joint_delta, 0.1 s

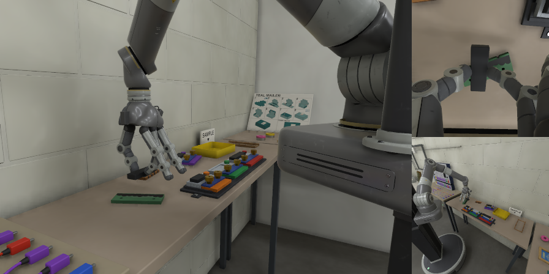R joints -82 51 -60 105 34 69 126, 477 329 880, -2 -1 -100, -83 -56 2, 23, tips 0 -26 176, 30 106 172, 0 20 177, -30 104 172. Torso joints 737. Base. Camera -231 546 1085, 85 -50 -17, -50 -86 1

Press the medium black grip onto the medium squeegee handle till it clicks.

R536478493548502470447486t500504499i500506496m500494498r500500500 B500500500
